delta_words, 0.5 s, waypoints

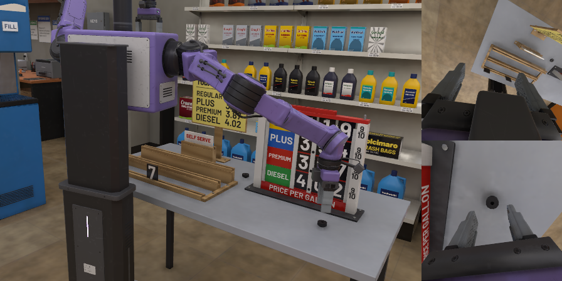R 376 483 1082, 0 100 0, -9 0 -100, 55. L -286 -5 1793, 0 100 0, 93 0 -36, 94. Base. Camera 558, 1 26 97, 100 -4 0

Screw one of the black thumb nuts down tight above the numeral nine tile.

R down 60 near 1 tipaway 0 L right 1 B500500500
